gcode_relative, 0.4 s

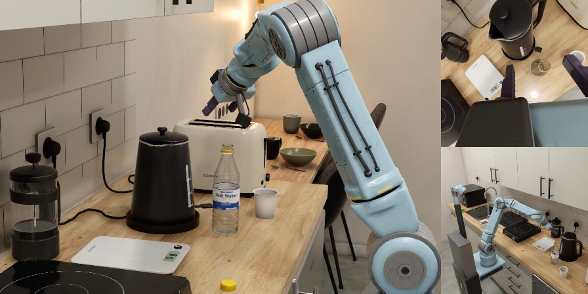R 498 -381 302, 61 -36 -71, -50 -86 0, 72. Base. Camera 85 1197 572, 23 -95 -21, -97 -24 3

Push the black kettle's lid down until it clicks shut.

M2
